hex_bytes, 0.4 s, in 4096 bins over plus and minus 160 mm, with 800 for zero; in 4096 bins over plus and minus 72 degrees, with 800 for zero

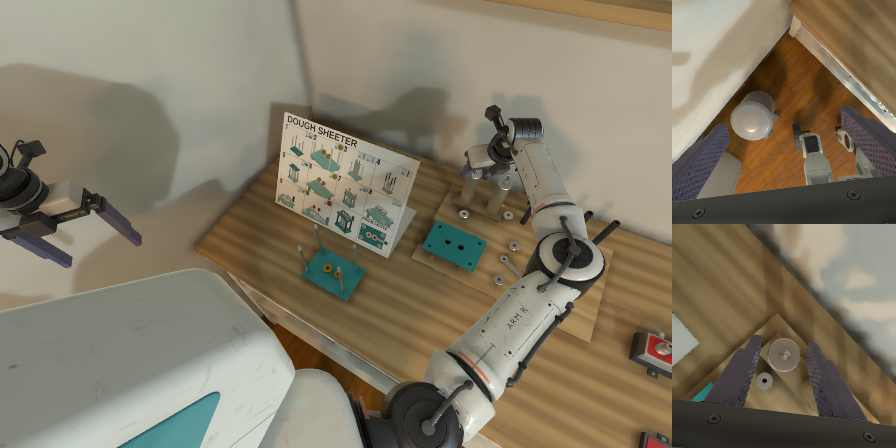R 311 745 626, -5 91 40, 99 0 12, 52. L -523 542 322, 0 100 0, 95 0 30, 128. Base. Camera 890, -8 84 54, 100 10 0

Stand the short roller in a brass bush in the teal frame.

7DE802843800800800986800800800800800800000800800800
